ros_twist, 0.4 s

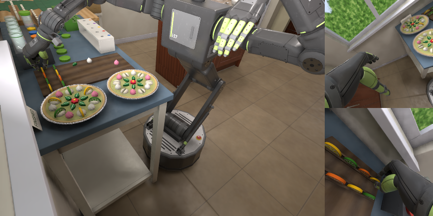R 650 -354 895, -4 -20 -98, 98 -19 0, 0, tips 15 36 124, 17 56 126, 6 44 74, -10 40 66, -22 39 60. L 297 307 1145, 0 0 -100, -100 0 0, 96, tips 15 12 123, 21 -106 124, 4 -106 125, -13 -107 122, -28 -104 102. Base. Camera 809 503 1339, -57 -47 -68, -69 72 8

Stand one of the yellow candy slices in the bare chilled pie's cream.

right_twist: {linear: {x: 0.001, y: 0.000, z: 0.020}, angular: {x: 0.00, y: 0.00, z: 0.00}}
right_gripper: {position: 0.000}
right_thumb: {thumb_x: 0.001, thumb_y: 0.017, thumb_z: -0.004}
right_index: {index_x: 0.001, index_y: -0.014, index_z: -0.005}
right_middle: {middle_x: 0.002, middle_y: 0.000, middle_z: -0.005}
right_ring: {ring_x: 0.000, ring_y: -0.001, ring_z: -0.004}
right_little: {little_x: 0.002, little_y: 0.000, little_z: -0.005}
left_twist: {linear: {x: 0.000, y: 0.000, z: 0.000}, angular: {x: 0.00, y: 0.00, z: 0.00}}
left_gripper: {position: 0.096}
left_thumb: {thumb_x: 0.000, thumb_y: 0.000, thumb_z: 0.000}
left_index: {index_x: 0.000, index_y: 0.000, index_z: 0.000}
left_middle: {middle_x: 0.000, middle_y: 0.000, middle_z: 0.000}
left_ring: {ring_x: 0.000, ring_y: 0.000, ring_z: 0.000}
left_little: {little_x: 0.000, little_y: 0.000, little_z: 0.000}
cmd_vel: {linear: {x: 0.000, y: 0.000}, angular: {z: 0.000}}
